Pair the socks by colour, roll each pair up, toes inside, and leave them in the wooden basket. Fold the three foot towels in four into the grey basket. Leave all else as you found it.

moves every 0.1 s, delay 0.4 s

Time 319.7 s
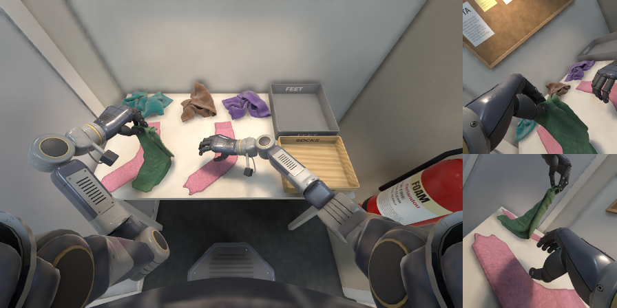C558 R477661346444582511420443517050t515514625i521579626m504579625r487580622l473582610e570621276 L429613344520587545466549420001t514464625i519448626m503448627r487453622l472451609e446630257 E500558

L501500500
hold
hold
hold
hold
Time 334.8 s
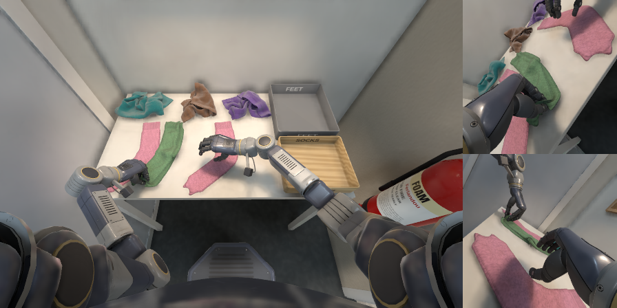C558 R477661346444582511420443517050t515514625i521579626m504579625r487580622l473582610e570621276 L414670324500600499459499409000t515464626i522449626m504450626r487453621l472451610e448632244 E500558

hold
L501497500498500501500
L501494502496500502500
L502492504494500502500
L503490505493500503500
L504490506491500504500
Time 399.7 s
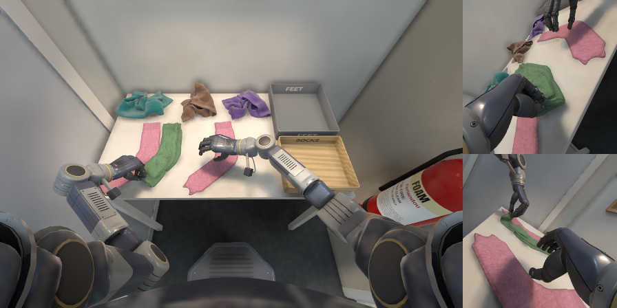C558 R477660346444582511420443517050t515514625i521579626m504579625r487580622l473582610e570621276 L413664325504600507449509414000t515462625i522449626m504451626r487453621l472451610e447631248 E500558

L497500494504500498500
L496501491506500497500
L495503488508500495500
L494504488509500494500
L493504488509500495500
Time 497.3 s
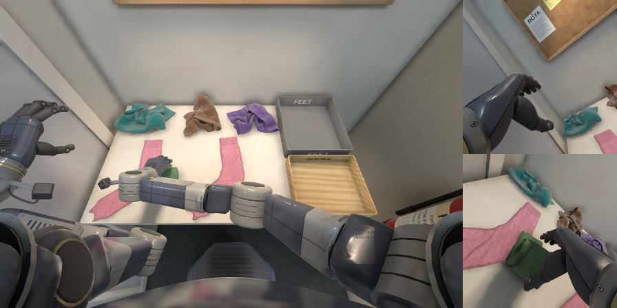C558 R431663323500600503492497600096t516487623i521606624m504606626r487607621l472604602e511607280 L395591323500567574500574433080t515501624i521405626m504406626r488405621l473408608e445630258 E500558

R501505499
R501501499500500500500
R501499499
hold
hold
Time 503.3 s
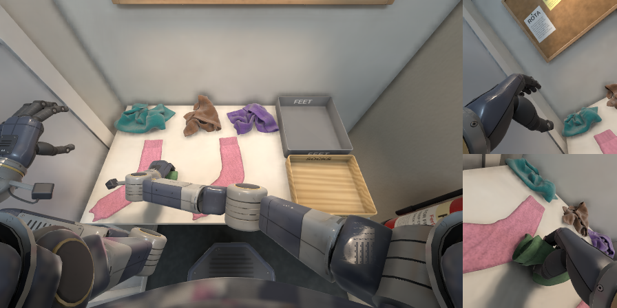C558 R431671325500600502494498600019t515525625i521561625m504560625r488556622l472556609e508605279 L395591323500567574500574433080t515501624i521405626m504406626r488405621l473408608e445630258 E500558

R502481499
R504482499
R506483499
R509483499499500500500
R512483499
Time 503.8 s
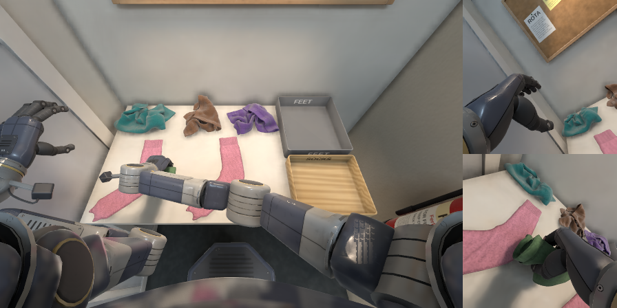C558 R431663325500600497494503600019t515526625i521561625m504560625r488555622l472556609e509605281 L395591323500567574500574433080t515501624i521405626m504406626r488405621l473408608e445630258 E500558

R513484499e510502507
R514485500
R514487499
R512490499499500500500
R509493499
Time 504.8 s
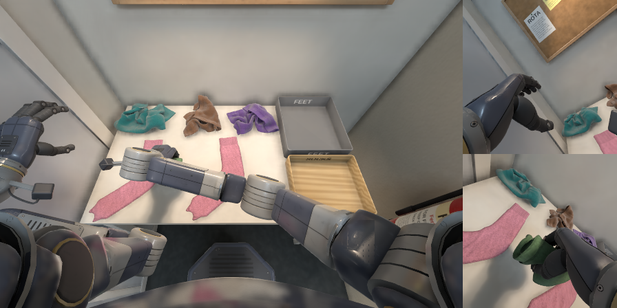C558 R440648325500600495494505600019t515526625i521561625m504560625r488555622l472556609e519608285 L395591323500567574500574433080t515501624i521405626m504406626r488405621l473408608e445630258 E500558

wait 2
R508498499 L502502500499500500500t500504500i500496500m500495500r500496500l499494497
R516497499500501500500 L504506501497501500500t500510499i500490499m500490500r500490500l499491496
R525497498 L506509501496502500500
R531496498 L506511502495502500500r500495500l499493497
R536495498 L506513503494501500500t500501500l499495498
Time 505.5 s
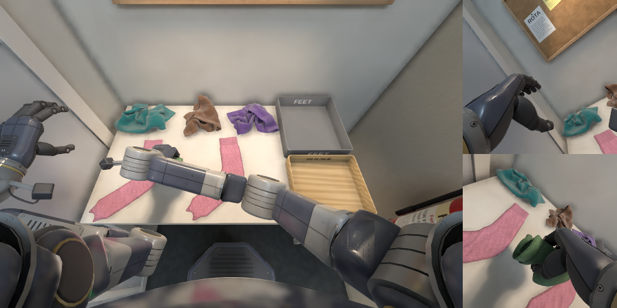C558 R441647325500600495494505600019t515526625i521561625m504560625r488555622l472556609e519608286 L395592323500567574500574433081t515501624i521405626m504406626r488405621l473408608e445630258 E500558

R538494498 L507515503494502500500
R538495499 L507515502494502500500
R538495498 L506515502493502501500
R538496498500501499500e526512490 L505515502493502501500
R538496498 L505515502494502501500
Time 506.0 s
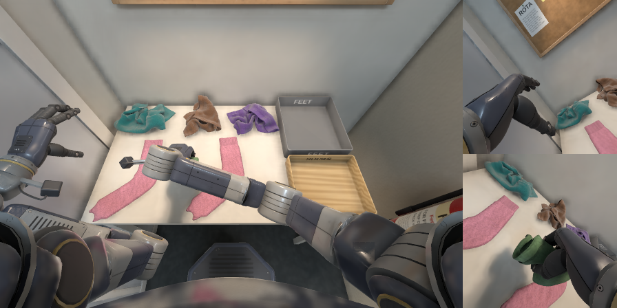C558 R456645325500600495495505600019t515526625i521561625m504560625r488555622l472556609e530615284 L397598324502574567498567426096t515511623i521395625m504396626r487395621l472398604e446630256 E500558

R538497498 L506516502494502501500
R538497498 L506515502494501501500
R538498498 L505515501494501500500
R539499498500501500500 L504516501494502500500
R539500499 L505516502494502501500
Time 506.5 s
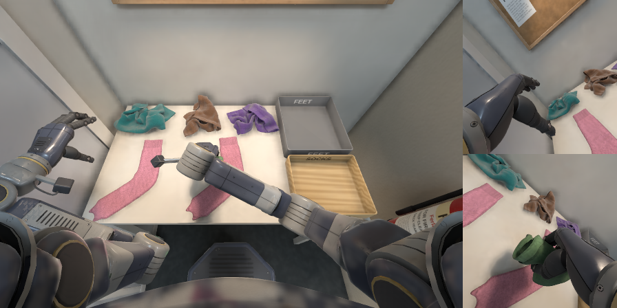C558 R477643325500600495496505600019t515526625i521561625m504560625r488555622l472556609e544623278 L400608326504582558494558419096t515511623i521395625m504396626r487395621l472398604e446631254 E500558

R538500499 L505516502494502501500
R538499498 L504516501494502501500
R538500498500501500500 L504516501494502501500
R538500498 L504516501494502501500
R538500498 L504516501494502501500
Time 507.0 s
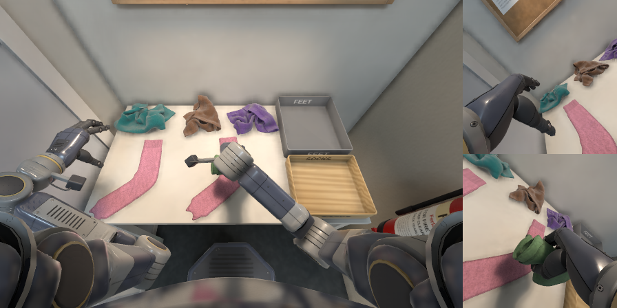C558 R498642324500600495497505600019t515526625i521561625m504560625r488555622l472556609e554629264 L402617327504588547491548412096t515511624i521395625m504396626r487395621l472398604e447631252 E500558

R538500498500501499500 L505516501494502501500
R538499498 L504516501494501501500
R538499499 L504516500494501501500
R538500499 L504516500494502501500
R538500498500501500500 L504516500495502501500
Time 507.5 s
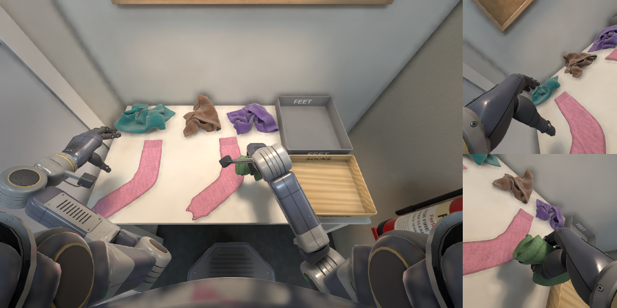C558 R519642324499600495498505600019t515525625i521561625m504560625r488555622l472556609e556632246 L404627328505593536487537408096t515511624i521395625m504396626r487395621l472398604e448631251 E500558

R538500498 L504516500495502501500
R538499498 L504516500495502501500
R538500498 L504517500496502501500
R538500498500501499500 L504517500496501501500
R538500498 L503516500495501501500
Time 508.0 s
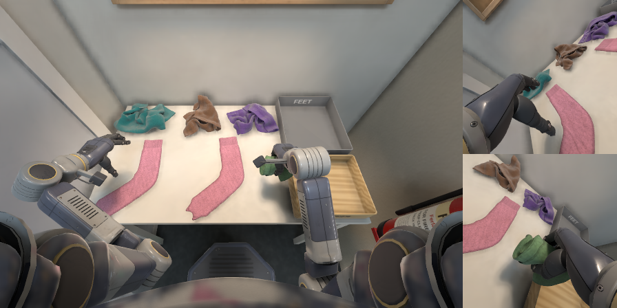C558 R539642324500600495499505600019t515526625i521561625m504560625r488555622l472556609e552631236 L406636328504597526483526405096t515511624i521395625m504396626r487395621l472398604e448631250 E500558

R538501499 L503516499495502501500
R539502499 L503517499495502501500
R540503498 L503517500495502501500
R540504498 L503516500496502501500
R538506498 L503516500496501501500
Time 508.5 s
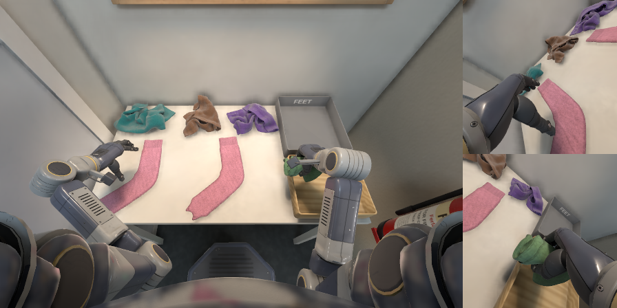C558 R558642323500600495500505600019t515526625i521561625m504560625r488555622l472556609e550631236 L408645328503598517480518404096t515511624i521395625m504396626r487395621l472398604e448631248 E500558

R537507498 L502517499496501501500
R534509499 L502517500497501501500
R531511498 L502517500497501501500
R527516498501500500500 L502516499497501501500
R522521498 L501514499
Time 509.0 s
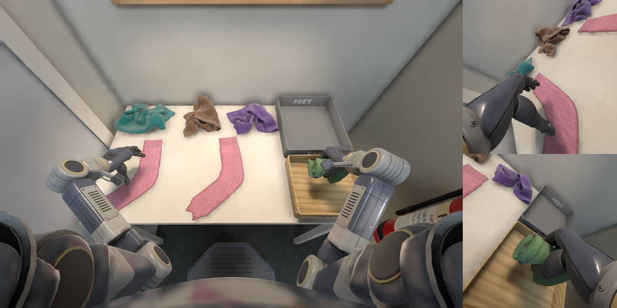C558 R582645323500600495500505600019t515526625i521561625m504560625r488555622l472556609e552632241 L409656328502600507477508403096t515511624i521395625m504396626r487395621l472398604e448631248 E500558

R516520498 L501511499499501500500
R511516499501501500500 L500508500
R506508499
L500501499
R500499499
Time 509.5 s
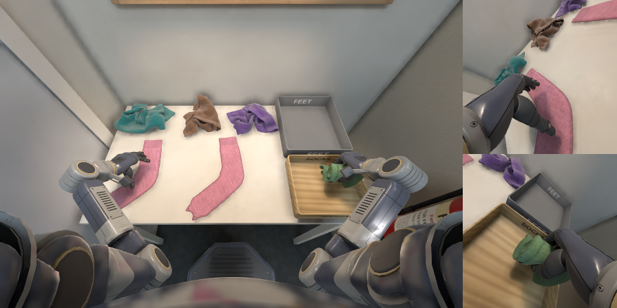C558 R596653322500600495500505600019t515526625i521561625m504560625r488555622l472556609e554632245 L410664328501600503475503403096t515511624i521395625m504396626r487395621l472398604e449632247 E500558

hold
hold
hold
hold
R499499500
hold
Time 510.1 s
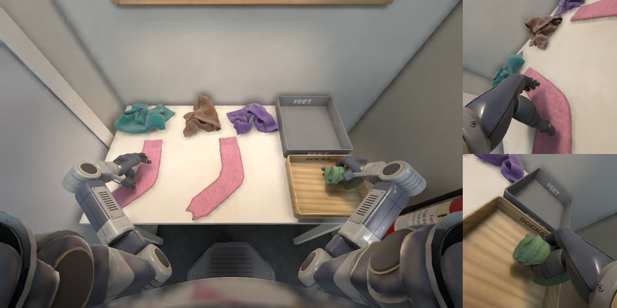C558 R599657322500600496501504600019t515526625i521561625m504560625r488555622l472556609e554632245 L410666328501600502474502403096t515511624i521395625m504396626r487395621l472398604e449632246 E500558

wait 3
R500502499 L499501499
R500505499 L499503499
R500509499 L499505499
R500512499 L499506499
R500513499 L499507499
R500513498 L499508499
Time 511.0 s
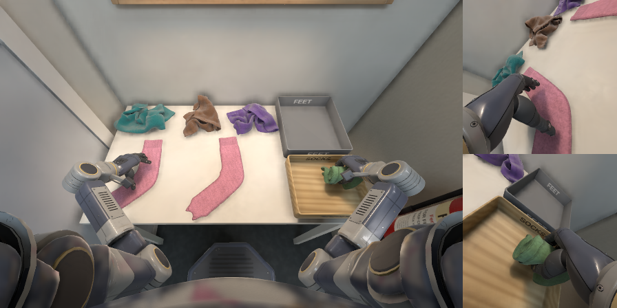C558 R599658323500600496501504600019t515526625i521561625m504560625r488555622l472556609e554632245 L410667328501600502474502403096t515511624i521395625m504396626r487395621l472398604e449632247 E500558

R500513499 L498508499
R500512499 L498507499
R500510499 L499506499
R500507499 L500504499
L500502499
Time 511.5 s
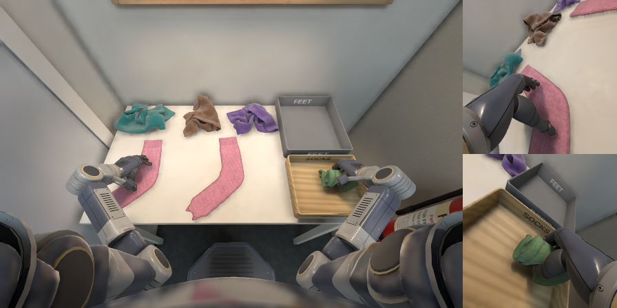C558 R599665323500600496500504600019t515526625i521561625m504560625r488555622l472556609e553632243 L409671328501600502474502403096t515511624i521395625m504396626r487395621l472398604e449632246 E500558

hold
hold
Lm500499500
hold
Rt500501501i500502501m500502501r500502500l499503501 L501500500t501500500
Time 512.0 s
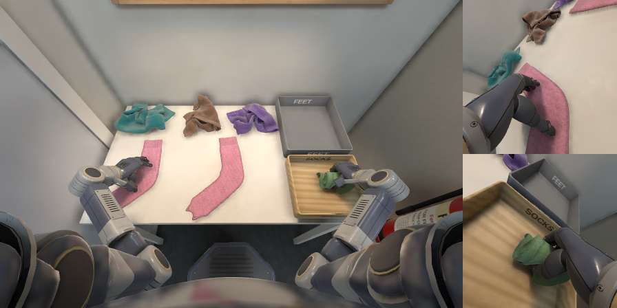C558 R599669323500600496501504600019t515526625i521561625m504560625r488555622l472556609e552632243 L409673328501600502474502403096t515511623i521395625m504396626r487395621l472398604e449632246 E500558

Rt499488502i500516503m500517502r499513503l498516503 L504500500
Rt500474501i500533502m500534501r499535502l498533500 L508500499m501500499
R500500499501499500500t500471499i500535499m500537499r500538500l500533496 L512500499
Rt500478498i500523497l502524493 L514500499500500500500
Rt500489498m500511498r501513497l503512495 L515500499
Rt500496499r500507498l501507497 L516500499t501499500
Rl501503499 L516500500500500500500
Rr500503499l500502499 L516500500
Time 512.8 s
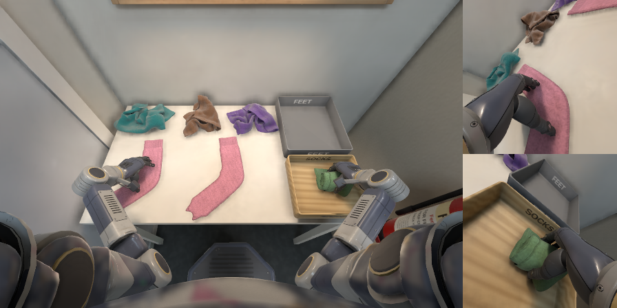C558 R599669323500600497500503600074t515502626i521592628m504591627r487587625l470587610e552632242 L412673328501600502474502403096t515511623i521395625m504396625r487395621l472398604e449632244 E500558

R500499499501500500500 L516500499t500499501m499500501
L516500499
R500499499 L516500500
L516500500
L516500499
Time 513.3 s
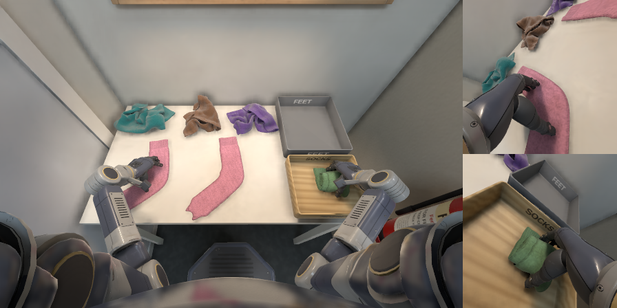C558 R599669323500600497500503600095t515492624i521602626m504602625r487602622l472600605e552632242 L420673328500600502474501403096t515511623i521395625m505396625r487395621l472398604e449632238 E500558

L517500499t501499500
R500499499501500500500 L516500499m501500500
L516500499
L516500500
L516500500t501500499
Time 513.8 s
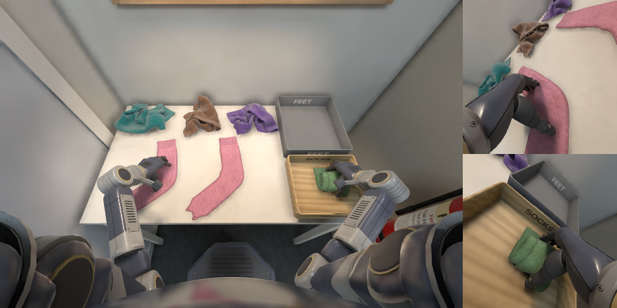C558 R599669323500600498500502600095t515492624i521602626m504602625r487603621l472600605e551632242 L430673329500600502474502403096t515510624i521395625m503395625r487395621l472398604e449631233 E500558

L515500499t501498500
L516500499t501497500
R500499499501500500500 L516500499t500497501
L516500500
L516500500
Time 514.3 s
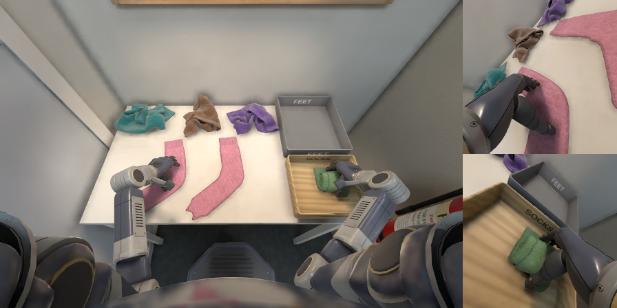C558 R599669323500600499500501600095t515492624i521602626m504602625r487603621l472600605e551632242 L439673329500600502474502403096t516510623i521395625m504395625r487395621l472398604e448631229 E500558

L515500499
L514500499
L513500499
R499499499501500500500 L510500499m500501499
L506501500
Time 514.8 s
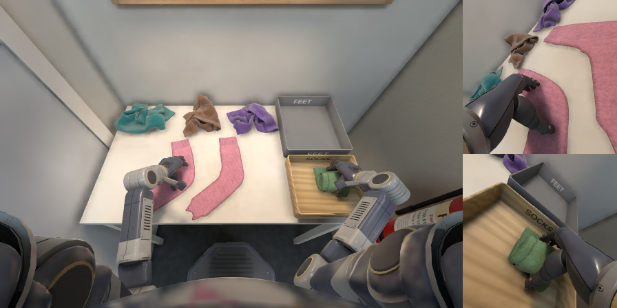C558 R599669323500600499500501600095t515492624i521602626m504602625r487603621l472600605e551632242 L448673329500600502474502403096t515507624i521395625m504395625r487395621l472398604e447630227 E500558

hold
R500500500 L501500499m500499500
L500500499t501499500m500499501
hold
hold
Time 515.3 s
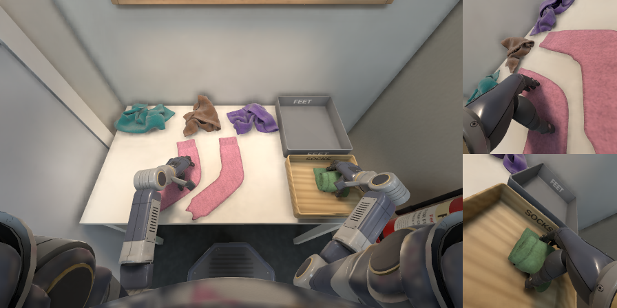C558 R599669323500600500500500600095t515492624i521602626m504602625r487603621l472600605e550632242 L453673329500600502474502403096t515507624i521395625m504396625r487395621l472398604e446630227 E500558

R500493499 L499497499
R500485499 L500493499
R500479499 L500488499t500501500
R499475499 L500485500t500503500
R499473499 L499486499t499504500
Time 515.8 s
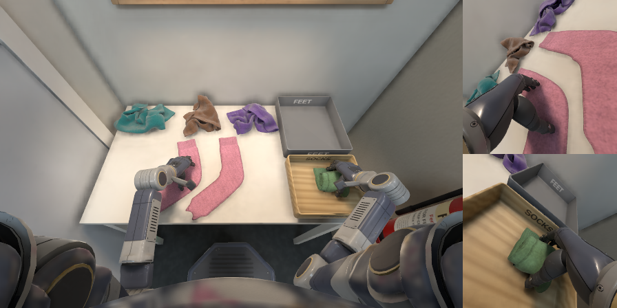C558 R599669323500600500500500600095t515492624i521602626m504602625r487603621l472600605e551632242 L454673329500600502474502403096t515507624i521395625m504395625r487395621l472398604e446630227 E500558

R500473499 L499487499500501500500
R500477499 L499490498500503500500
R499482499500499500500 L498492498501504500500
R496484500 L496493496501505500500
R492485501501498500500 L495493493501505499500
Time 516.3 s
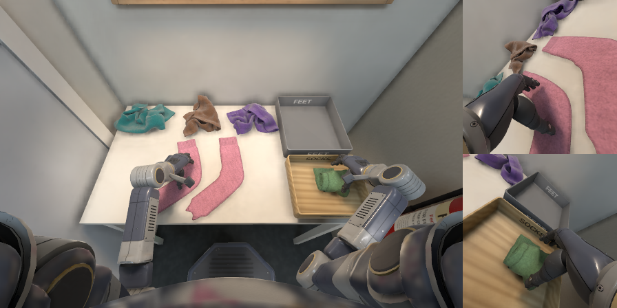C558 R599658323500600500500500600095t515492624i521602626m504602625r487603621l472600605e553632244 L454667329500600502474502403096t515510624i521395625m504395625r487395621l472398604e446630227 E500558

R488487503501497500500 L493493492501505499500
R484488504501497500500 L491494491500505500500
R480489505501497500500 L491495489500506500500
R477489505501497500500 L490495488500506500500
R473490506501497501500 L488496487501505500500
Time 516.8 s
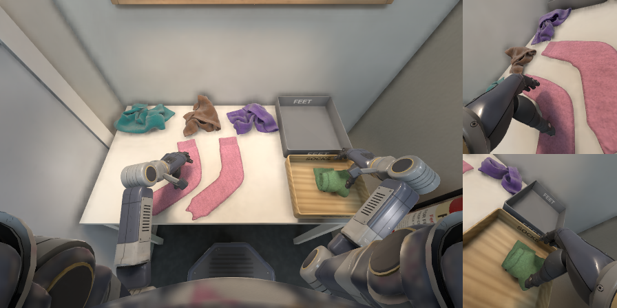C558 R596647323500600501497499600095t515492624i521602626m504602625r487603621l472600605e555632246 L452662327501600503466503406096t515511623i521395625m504395625r487395621l472398604e446630227 E500558

R470491508501497501500 L487496485501505499500
R467493509502497500500 L486497484500505499500
R466494509502498500500 L485497484500505500500
R466495509501498500500 L485498483500505500500
R467496509501497500500 L486499484500504500500
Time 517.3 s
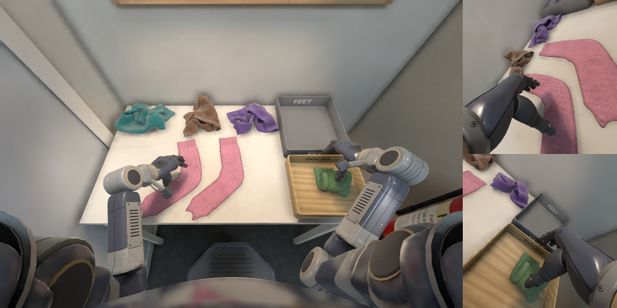C558 R584641327499600503492497600095t515492624i521602626m504602625r487603621l472600605e555632246 L447660321501600504456504410096t515511623i521395625m504395625r487395621l472398604e447630225 E500558

R473498507 L489499487500503500500
R480499505 L492499490500503500500
R489500502 L495500494
hold
R500500499500499500500
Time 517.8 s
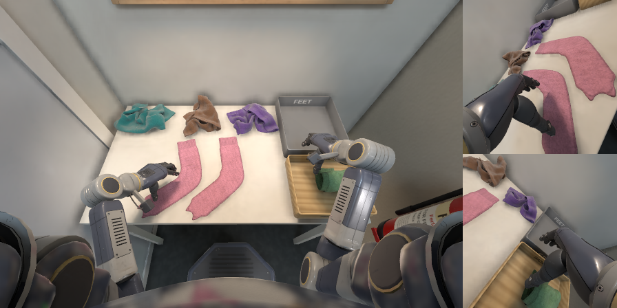C558 R566638332500600505487495599095t515492624i521602626m504602625r487603621l472600605e554632244 L439659313502600504449505414096t515511623i521395625m504395625r487395621l472398604e449629222 E500558

R501499499
hold
R499499499t500505500i500499500m500496500r500495500l500496502 Lt500496501i500504501m500504500r500505500l500504502
R493500502t500513500i500491500m500488500r500487500l500489504 L499499498t500488501i500511501m500512500r500513500l500510505
R486500504501499500500t500512500i500490500m500488500r500487500l500489504 L498499497t500488501i500513501r500513500l500510505
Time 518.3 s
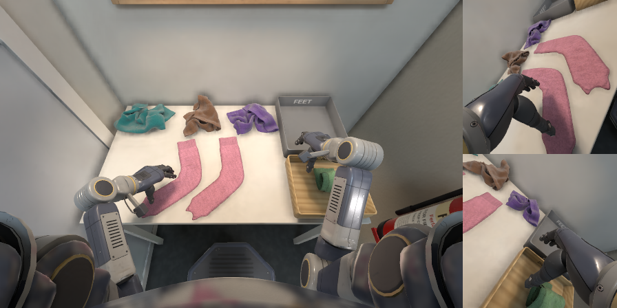C558 R562639333500600505486495599095t515492624i521602626m504602625r487603621l472600605e554632244 L437659311502600504447505415096t515511623i521395625m504395625r487395621l472398604e450629221 E500558

R479501507t500511500i500491499m500488500r500488500l500491502 L497499497500501500500t500489500i500510500m500512500r500512500l500512503
R472501509500499500500t500512500i500491499m500488500r500488500l500488501 L496499496500502500500t500491500i500509500m500512500r500513500l500511501
R468502511500498500500t500513500i500489500m500488500r500488500l500489500e507499506 L495499496501502500500t500490500i500509500m500512500r500512500l500512500
R466502512501498501500t500510500i500488500m500490500r500495500l500496500e508499508 L494499496500502500500t500490500i500509500m500512500r500512500l500511500
R466503511501498501500t500502500i500495500m500495500r500495500l500498500 L494500495500502500500t500491500i500510500m500512500r500512500l500510500
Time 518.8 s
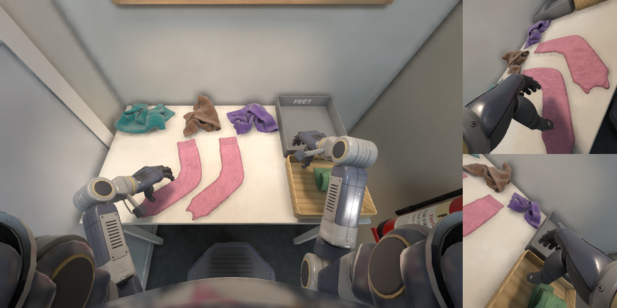C558 R558639335500600505485495599072t515504624i521592626m504590625r487590621l472589609e554632244 L437659310502600504447505415076t515499625i521408626m504407625r487408621l472409609e450629221 E500558

R464503511t500502500i500495500m500497500 L495499495t500491500i500511500m500511500r500505500l500505500
R465503511501498500500i500498500 L495499495500502500500t500490500i500506500m500506500r500505500l500503500
R465504510t500507499i500496500m500498500 L495500495t500496500i500507500m500504500r500503500
R465504511501498500500t500501500i500499500m500499500 L495500495500502500500t500495500
R465504511i500499500 L495499495500502500500t500496499i500505499m500502499
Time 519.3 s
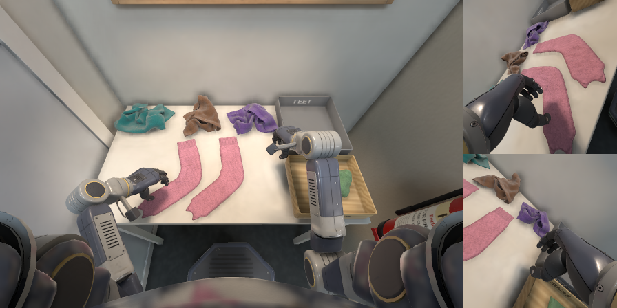C558 R540640341499600505482494598045t515517625i521578625m504576625r487577621l472578610e557631248 L434658308503600505444505418045t515484625i521423626m504426626r487427621l472428609e451629222 E500558

R466505510500498500500m500501500 L495499496500502500500t500497499i500501499m500500499
R466505510 L495499496t500499500
R466505510501498501500 L495499496500502500500m500499500
R466505509 L495500495
R466505509501499501500 L495500495500501500500
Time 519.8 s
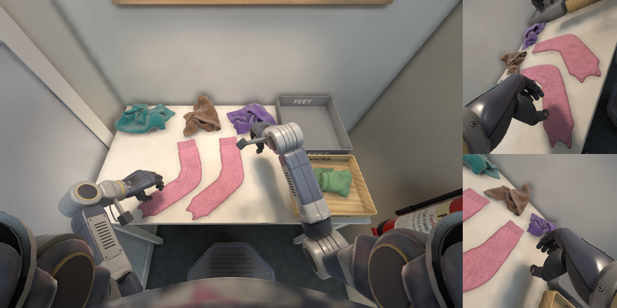C558 R520643348499600506479494598039t515520624i521575625m504574625r487575621l472577610e558630257 L431658306503600504441505420027t515475624i521433625m504432625r488431621l472429609e451629223 E500558

R465506509500498500500 L495500495500502500500
R466506509 L495500496
R466506509 L495500496500501500500
R466507509 L495500496500501500500
R466508509500499500500 L495501496500501500500
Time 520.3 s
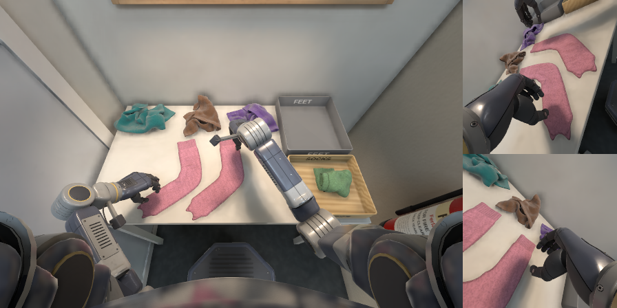C558 R501646354498600506476493597040t515519625i521575625m504575625r487575621l472577610e556627268 L428658304503600504438505421028t515475625i521432625m504431625r488431621l472429609e452630225 E500558

R467509508500498500500 L495501495500501500500
R466509508 L495501495500501500500
R466510508500499501500 L496501495500502500500
R467510508 L496501496
R467510508500499500500 L495502496500501500500
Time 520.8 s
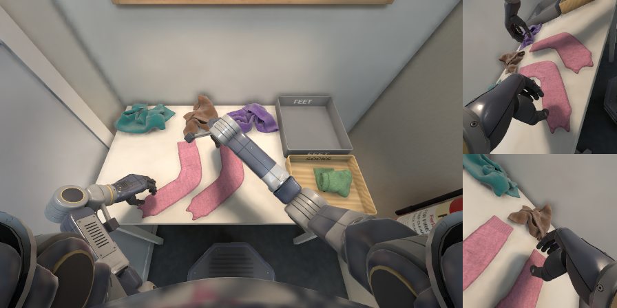C558 R482651359499600505474494596040t515519625i521575625m504575625r487575621l472577610e549621280 L425659302503600504437505423028t515475625i521432625m504431625r488431621l472429609e452630227 E500558

R467510508 L495502496500501500500
R469510507501499501500 L496501496500501500500
R472509506501499501500 L497501495500501500500
R478507504500499500500 L497501496
R485505503 L498501497500501501500
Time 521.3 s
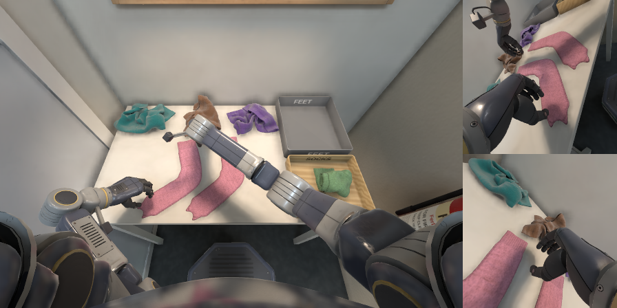C558 R465656363499600505472495596040t515519625i521575625m504575625r487575621l472577610e536614289 L423660300504600504435505424028t515475625i521432625m504431625r488431621l472429609e452630229 E500558

R493502501
hold
hold
R502500499
R501500499
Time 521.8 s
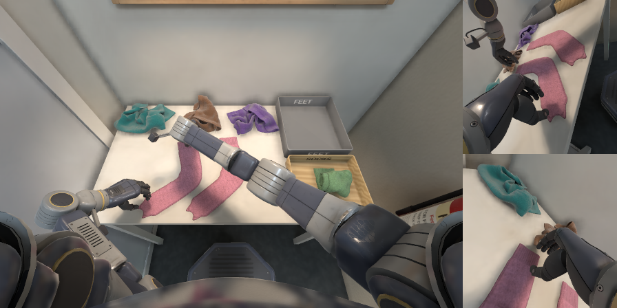C558 R450661367499600505471495596040t515519625i521575625m504575625r487575621l472577610e523604293 L421661298503600504433505426028t515475625i521432625m504431625r488431621l472429609e453631230 E500558

L501499500
L502499500
hold
hold
hold
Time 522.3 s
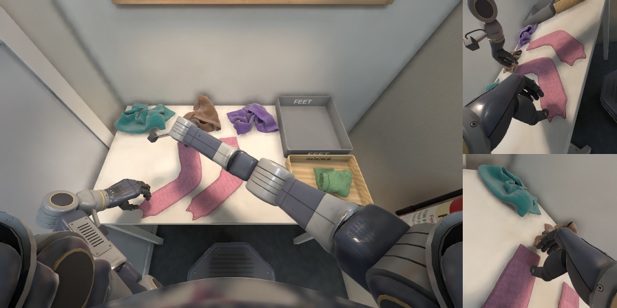C558 R450662367499600505471495596040t515519625i521575625m504575625r487575621l472577610e522604293 L421661298503600504433505426028t515475625i521432625m504431625r488431621l472429609e453631230 E500558

R499502499t500503500i500499500m500499500r500498500l500498500 L499502496500502500500
R497505499t501508499i500496500m500498500 L497505494500504500500
R495507500t500502500i500499500m500499500r500498500 L495508492500505500500
R494509500499501500500t500499500i500499500m500499500 L495511491499506500500
R496512499m500499500 L496513493499508501500
R498513498499501500500 L497514495499508501500
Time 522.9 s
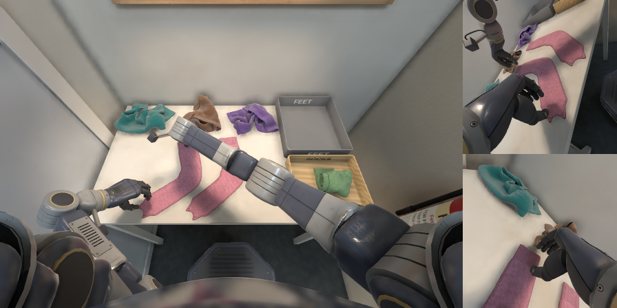C558 R450662367499600505471495596040t515519625i521574625m504575625r487575621l472577610e522604293 L421661299503600504433505426028t515475625i521432625m504431625r488431621l472429609e453631230 E500558

R500513499 L499514496500505501500
R500511499 L501514498
R501509498 L502512499500501500500
R502506499 L501508499
R501503499 L501504499
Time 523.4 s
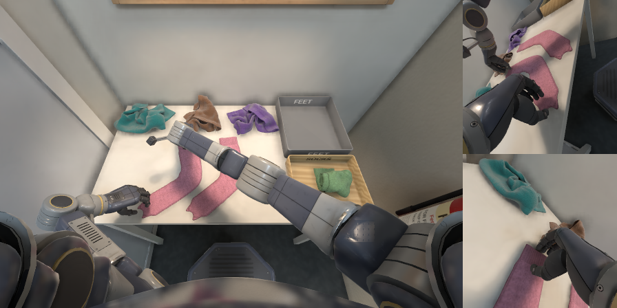C558 R447668367499600503472496596036t515522624i521572625m504573625r487573621l472575610e516599292 L418667295503600502424504435028t515475625i521432625m504431625r488431621l472429609e452631234 E500558

hold
hold
L500502500
Rt500504500i500496500m500496500r500496500l500497500 Lt500495500i500503501m500503501r500504500l500505500
Rt500505500i500495500m500495500r500495500l500496500 Lt500494500i500504501m500504501r500505500
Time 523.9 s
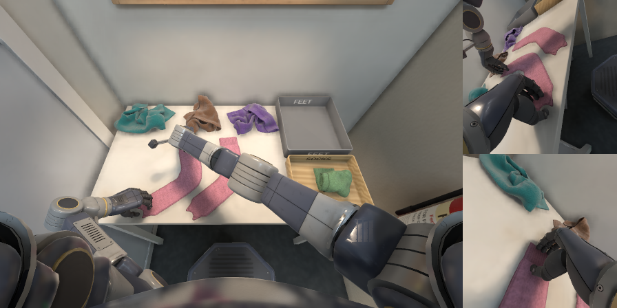C558 R446673367499600503472497596036t515521624i521572625m504572625r487573621l472575610e511596292 L418673295503600502422504437028t515475625i521432625m504431625r488431621l472429609e452631234 E500558

R502502498i500495500m500495500r500495500l500496500 L502502500i500505500m500504500r500505500l500506500
R503502497t500504500i500495500m500495500r500495500l500496500 Lt500493499i500508499m500506499r500505500l501506500
R503502496t501504500i500495500m500495500r500495500l500495500 L503502501t500493500m500505500r500505500l501506500
R503502496t501504500i500495500m500495500r500495500l500495500 L503502501i500506500m500505500r500505500l500506500
R503502496t501504500i500495500m500495500r500495500l500494500 L503502501t500493499i500505500m500504500r500505500l500506500
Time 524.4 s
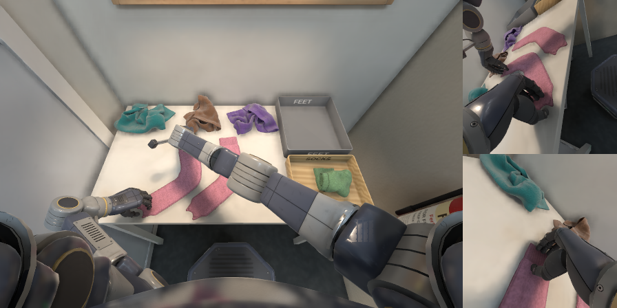C558 R446673367499600503472497596031t515523624i521569625m504569625r487570621l472573610e511596292 L418673295502600502422503437025t515474625i521433626m504434626r488434621l472433609e452631234 E500558

R503502496t500504500i500495500m500495500r500495500l500494500 L503502501t500491499i500505500m500505500r500505500l500506500
R503502495t500504500i500494500m500495500r500495500l500494500 L504502501t500491499i500506500m500505500r500505500l500506500
R504501495t501504500i500494500m500495500r500495500l501494500 L503502501i500506500m500505500r500505500l500506500
R504502495t501504500i500494500m500495500r500495500l501494500 L503502501t500494499i500506499m500505500r500505500
R503502495t500504501i500494500m500495500r500495500l500494500 L503502500t500494500i500505499m500504500r500505500
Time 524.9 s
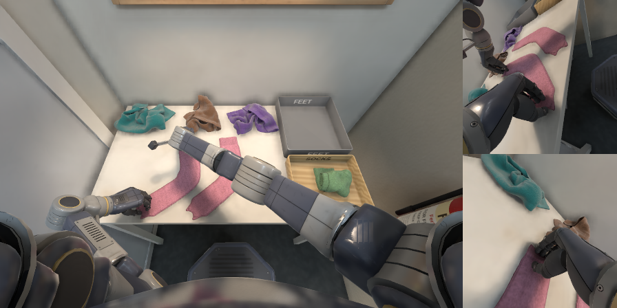C558 R447673366499600503472497596017t515529624i521562626m504562625r487562622l472565610e514599292 L418673295502600502422503437012t515469625i521443626m504441625r488442622l472443610e452631234 E500558

R503502496t500504500i500493499m500495500r500495500l500494500 L503502500m500504500r500505500
R503502496t500505500i500493498m500494500r500495500l500494499 Lt501493499m500504500
Rt500506500i500494498m500494499r500495500 L502502500t501494498m499500500
Rt500505499m500495499r500496500 Lt501488496i499506498m500501499
Rt501508497i499494498m500497498l500499500 Lt502483494i499509497m500502498
